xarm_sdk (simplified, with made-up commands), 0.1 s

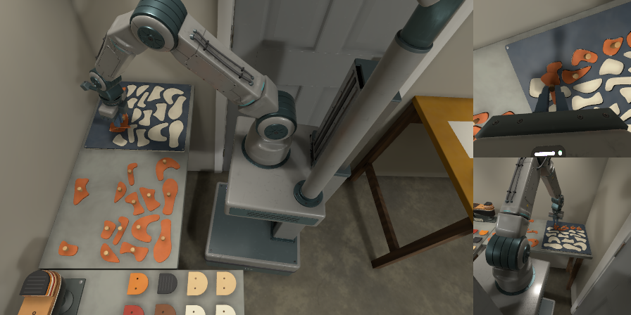R 605 -79 869, 12 -1 -99, -9 -100 0, 11. Base. Camera 159 539 1687, -1 -55 -84, -99 -11 8
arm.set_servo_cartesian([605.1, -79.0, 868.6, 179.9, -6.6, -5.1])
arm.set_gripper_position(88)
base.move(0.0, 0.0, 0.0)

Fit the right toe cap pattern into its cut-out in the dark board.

arm.set_servo_cartesian([610.4, -105.2, 868.4, 180.0, -7.0, -15.1])
arm.set_gripper_position(0)
